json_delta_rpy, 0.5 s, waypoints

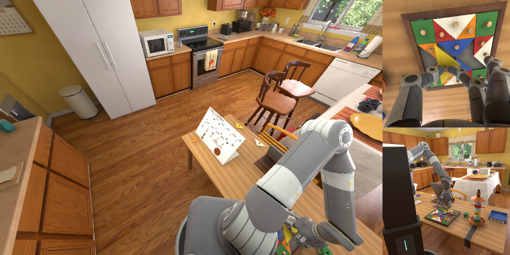R 113 -384 103, 5 4 -100, 88 47 6, 7, tips 0 -17 175, 30 95 176, 0 14 178, -30 99 175. Base. Camera 18 165 1002, 66 7 -75, 11 -99 0

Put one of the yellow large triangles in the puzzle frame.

{"arm": {"position": {"x": 1.3, "y": -1.0, "z": -27.6}, "rotation": {"roll": -0.5, "pitch": -0.2, "yaw": -0.8}, "grip": 0.00, "thumb": {"thumb_x": 0.0, "thumb_y": 9.8, "thumb_z": -3.9}, "index": {"index_x": 0.0, "index_y": -0.3, "index_z": 0.1}, "middle": {"middle_x": 0.0, "middle_y": -14.8, "middle_z": -6.1}, "ring": {"ring_x": 0.0, "ring_y": -0.2, "ring_z": 0.1}}, "base": {"forward": -0.1, "left": 0.0, "turn_left": 0.0}}
